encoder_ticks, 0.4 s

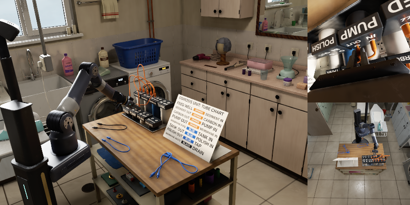R joints -5 61 71 -86 29 111, 739 -44 106, 67 -43 -61, 54 84 0, 13. Torso joints 531. Base. Camera -859 -1200 935, 78 50 -37, 51 -86 -6
1986,2741,2859,1072,2380,3306,13,531,0,0,2048

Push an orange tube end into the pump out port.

1987,2761,2853,1052,2377,3329,0,531,0,0,2048
